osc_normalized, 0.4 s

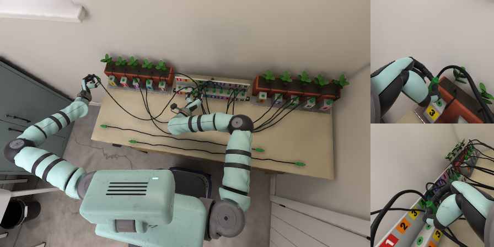R 581 -25 113, 93 27 -25, 27 -96 -2, 3, tips 15 28 90, 15 48 92, 6 38 52. L 587 484 125, 79 -51 -33, -55 -84 -1, 3, tips 14 -27 91, 15 -49 92, 5 -37 53. Base. Camera 191 -139 940, 25 15 -96, 18 -98 -10

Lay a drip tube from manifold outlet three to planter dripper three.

[0.028, 0.023, -0.050, -0.018, 0.023, -0.357, 1.00, 0.000, 0.000, 0.000, 0.000, 0.000, 0.000, 0.000, 0.000, 0.000, 0.021, 0.006, -0.036, -0.085, -0.057, 0.142, 1.00, 0.000, 0.000, 0.000, 0.000, 0.000, 0.000, 0.000, 0.000, 0.000, 0.000, 0.000, 0.000]
